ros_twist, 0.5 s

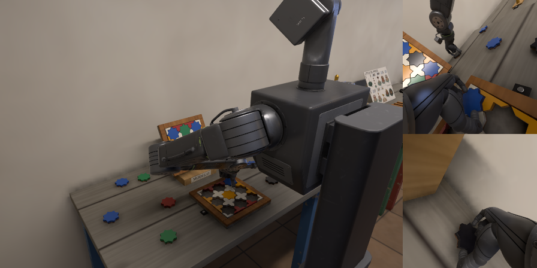R 683 -212 8, 0 0 -100, 98 18 0, 35, tips 12 7 94, 13 72 94, 6 37 62, -8 34 56, -18 33 50. L 386 -63 25, 0 -3 -100, -91 41 -2, 27, tips 13 -14 91, 13 -68 92, 6 -38 53, -9 -36 47, -18 -35 43. Base. Camera -315 619 695, 73 -55 -41, -60 -80 0

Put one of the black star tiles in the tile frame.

right_twist: {linear: {x: 0.000, y: 0.000, z: 0.000}, angular: {x: 0.00, y: 0.00, z: 0.00}}
right_gripper: {position: 0.024}
right_thumb: {thumb_x: 0.001, thumb_y: 0.013, thumb_z: -0.006}
right_index: {index_x: 0.001, index_y: -0.013, index_z: -0.003}
right_middle: {middle_x: 0.000, middle_y: 0.000, middle_z: 0.000}
right_ring: {ring_x: 0.000, ring_y: 0.000, ring_z: 0.000}
right_little: {little_x: 0.000, little_y: 0.000, little_z: 0.000}
left_twist: {linear: {x: 0.000, y: 0.000, z: 0.000}, angular: {x: 0.00, y: 0.00, z: 0.00}}
left_gripper: {position: 0.031}
left_thumb: {thumb_x: 0.000, thumb_y: 0.021, thumb_z: 0.004}
left_index: {index_x: -0.002, index_y: -0.019, index_z: 0.004}
left_middle: {middle_x: 0.000, middle_y: 0.001, middle_z: 0.004}
left_ring: {ring_x: 0.000, ring_y: 0.000, ring_z: 0.000}
left_little: {little_x: 0.000, little_y: 0.000, little_z: 0.000}
cmd_vel: {linear: {x: 0.000, y: 0.000}, angular: {z: 0.000}}
